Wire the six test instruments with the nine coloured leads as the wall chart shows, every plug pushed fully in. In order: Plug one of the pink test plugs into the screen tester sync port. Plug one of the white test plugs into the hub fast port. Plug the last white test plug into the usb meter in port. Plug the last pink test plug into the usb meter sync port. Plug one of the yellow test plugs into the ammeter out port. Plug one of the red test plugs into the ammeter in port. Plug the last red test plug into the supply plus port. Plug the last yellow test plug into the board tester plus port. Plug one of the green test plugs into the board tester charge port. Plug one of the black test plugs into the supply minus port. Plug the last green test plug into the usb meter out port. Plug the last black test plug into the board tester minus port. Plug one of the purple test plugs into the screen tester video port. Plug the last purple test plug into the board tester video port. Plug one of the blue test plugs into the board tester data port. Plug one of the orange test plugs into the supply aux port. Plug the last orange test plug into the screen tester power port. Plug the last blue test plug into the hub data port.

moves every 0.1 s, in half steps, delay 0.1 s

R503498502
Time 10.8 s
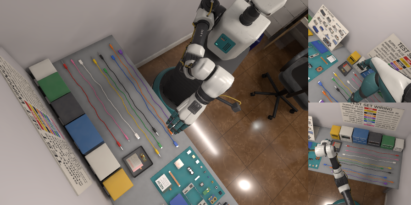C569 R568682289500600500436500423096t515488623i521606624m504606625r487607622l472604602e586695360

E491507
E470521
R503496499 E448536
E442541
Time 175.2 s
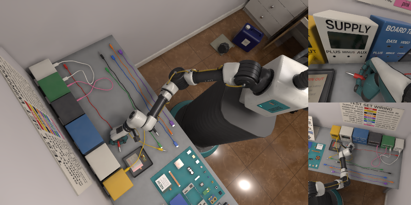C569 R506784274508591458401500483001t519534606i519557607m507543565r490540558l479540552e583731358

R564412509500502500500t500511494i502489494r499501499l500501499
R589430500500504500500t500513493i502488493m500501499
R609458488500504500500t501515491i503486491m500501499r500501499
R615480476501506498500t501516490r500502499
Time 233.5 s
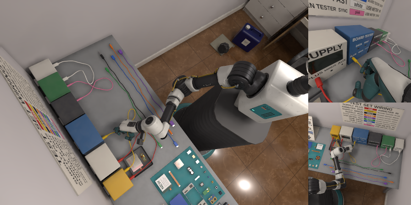C569 R512768282482591462409499541015t517526606i518568607m506544574r490540566l479539559e592743352

R540496495500460500500
R541496493501460498500
R542496492501460498500
R539498493500460500500
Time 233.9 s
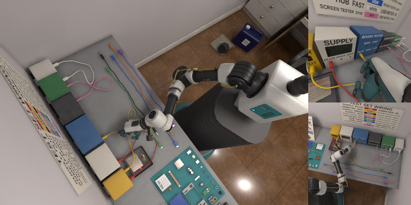C569 R520768281494591459401500515015t517526606i518568607m506544575r490540566l479539559e591740364

R539498493498460499500
R539496493498458499500
R540496491500458500500
R540498491500458500500
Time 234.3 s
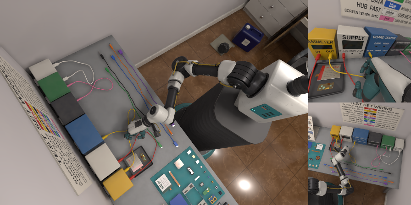C569 R528768280506591458401500487015t517526606i518568607m506544574r490540566l479539559e588732374

R540496491500460500500
R539496493500460500500
R540496491500460500500
R540498491499460497500
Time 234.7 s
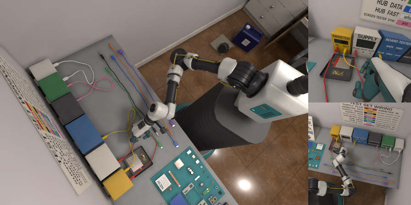C569 R537768278517591462408500460015t517526606i518568607m506544575r490540566l479539559e584724381

R540498491499460497500
R540498491500458500500
R540502491500458500500
R540506491500460500500
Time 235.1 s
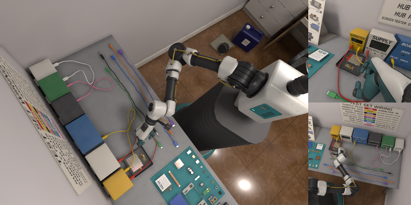C569 R545768277527591468423500436015t517526606i518568607m506544574r490540566l479539559e579716384

R542512492500460500500
R546522492500460500500
R546530493500460500500
R544532493500462500500
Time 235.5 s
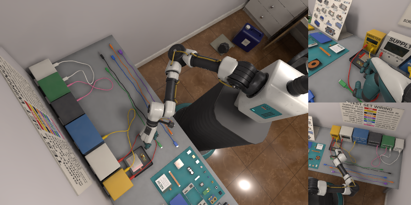C569 R554772276535591476444500417015t517526606i518568607m506544575r490540566l479539559e579717383

R536524495500470500500
R520512496
hold
hold
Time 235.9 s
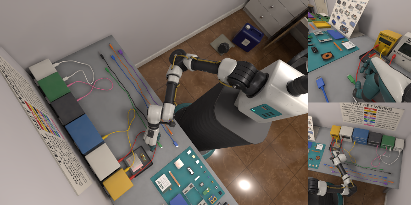C569 R559776275538591482458500409015t517526606i518568607m506544575r490540566l479539559e583724380

hold
R515504496t500502500i500498500m500500499
R526512493t500504499i500496499m500500497r500500498l500501498
R533516492500498500500t500501500i500499500m500500499r500501500l501500500
R530516493m500500501r500500501l500500501
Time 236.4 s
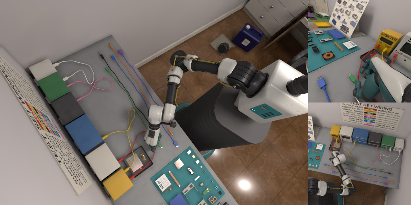C569 R562778275538591483458500409012t518528606i518566607m506544573r490540565l478539559e585727379

R521518494t500498501i500502501r500500501
R509522495
R501524498
R501520498
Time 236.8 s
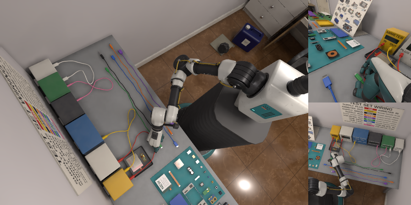C569 R566782274539591483459500409013t517527606i518567608m506544574r490540566l478539560e591733377

R503512499
hold
hold
Rt499505500i500495500
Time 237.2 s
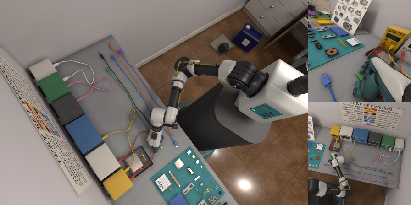C569 R565784274538591483459500409013t518527606i518567607m506544574r490540566l478539560e593735376

hold
hold
Ri500496501
Ri501496501
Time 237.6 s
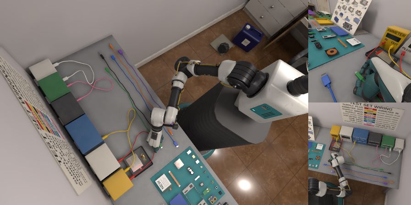C569 R566784274538591483459500409007t518531606i518563607m506544574r490540566l478539560e593735376

Rt500502501i501496501
Rt500503501i499500500
Rt500502499i500497498l501500499
Rt501509496i502490495m500500497r500500497l501500497
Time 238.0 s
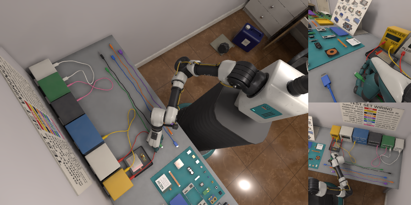C569 R566784274538591482459500409004t518532606i518561608m506544574r490540566l478539560e593735376

Rt501515492i503484491
Rt501516492i503484491m500500497r500500497l501500497
Rt501517492i502484491m500500497r500500497l501500497
Rm500500497
